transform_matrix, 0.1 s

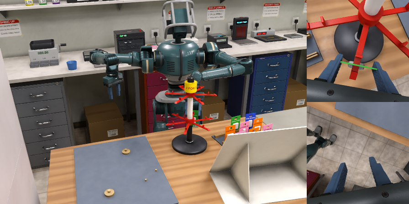R 379 -422 248, -1 1 -100, 70 -72 -1, 46. L 471 9 146, 50 -17 -85, -33 -94 -1, 61. Base. Camera 1918 -321 907, -90 7 -42, 9 100 -3
right matrix: 0.716 0.698 -0.008 0.379 0.699 -0.716 0.007 -0.422 -0.001 -0.011 -1.000 0.248; gripper: 0.046
left matrix: 0.799 -0.333 0.500 0.471 -0.286 -0.943 -0.171 0.009 0.528 -0.007 -0.849 0.146; gripper: 0.061
base: 0.000 0.000 0.000

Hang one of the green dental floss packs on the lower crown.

right matrix: 0.715 0.699 -0.008 0.379 0.699 -0.715 0.007 -0.423 -0.001 -0.011 -1.000 0.248
left matrix: 0.833 -0.174 0.526 0.466 -0.152 -0.985 -0.085 -0.007 0.532 -0.010 -0.846 0.146; gripper: 0.060
